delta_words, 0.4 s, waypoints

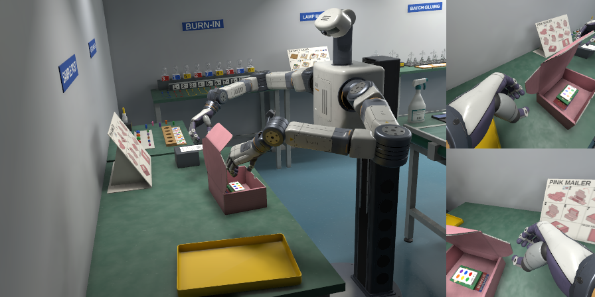R -124 536 1807, 14 77 -62, -97 0 -22, 28, tips 15 25 125, 21 68 125, 4 69 125, -12 69 121, -28 71 109. L 29 525 1383, -1 87 49, 99 8 -12, 28, tips 15 -25 125, 21 -68 125, 3 -68 125, -12 -69 122, -27 -71 110. Base. Camera 1544, -2 31 95, 100 7 0

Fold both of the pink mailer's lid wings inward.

R away 1 tipaway 0t500500500i500500500m500501500l500500500 L left 24 up 16 near 12 tipaway 8 ccw 16 tipright 2 close 1t500500500i500499500m500500500r500500500l499500500 B500500500
